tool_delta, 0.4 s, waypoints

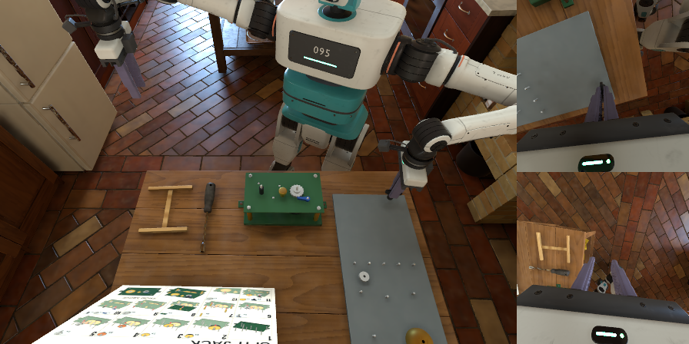R -372 532 664, 0 100 0, 2 0 100, 40. L 387 749 422, 4 100 -1, 20 0 98, 5. Base. Camera 812, -3 83 56, 100 3 0

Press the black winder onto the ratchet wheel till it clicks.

R500500500 L644468435500501490495
